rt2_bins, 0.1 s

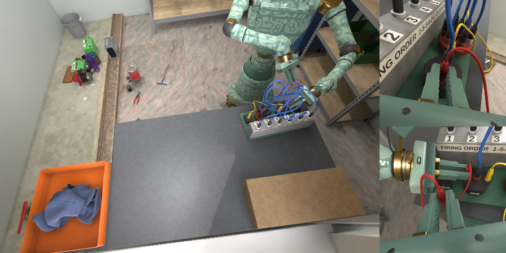R 565 114 167, 51 54 -67, 72 -69 0, 11. L 664 144 78, 57 -73 -37, -79 -61 -2, 11. Base. Camera 1374 -189 1028, -42 -18 -89, -27 96 -7

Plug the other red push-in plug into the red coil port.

0 128 128 128 128 128 128 254 128 128 126 129 129 128 254 128 128 128
